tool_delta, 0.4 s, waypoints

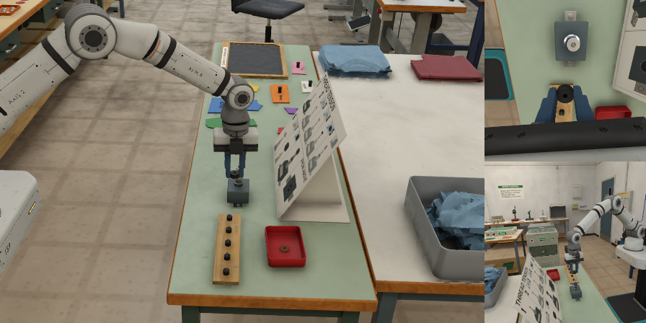R 3 756 1236, 0 100 -1, 100 0 7, 23. Base. Camera 877, 2 50 86, 100 -3 0

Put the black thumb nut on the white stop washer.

R528508485500501465477
